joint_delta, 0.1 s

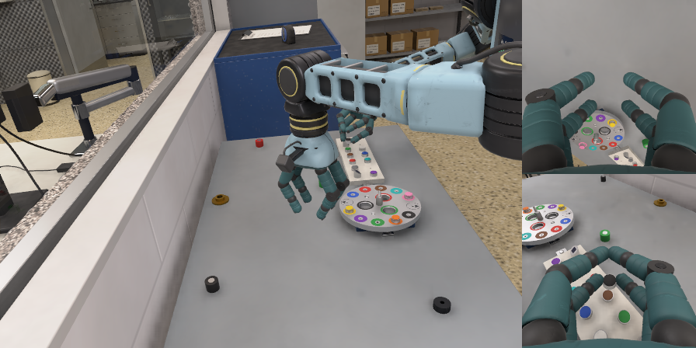R joints -48 50 23 116 123 -44 4, 380 -279 85, 56 73 -39, 79 -61 -1, 0, tips 19 -7 130, 19 7 130, -19 16 132, -19 -14 132. L joints 86 38 -90 92 -94 88 21, 507 153 145, 0 1 -100, 84 -54 0, 30, tips 18 23 131, 19 -23 131, -19 -22 131, -19 23 131. Torso joints 657. Base. Camera 540 767 531, 7 -88 -46, -99 -2 -11

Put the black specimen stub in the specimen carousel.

R569577378570430642614500t500502499i500497499m500493498r500507498 L500500500500500500500499t500500500i500500500m500500500r500500500 B500500500
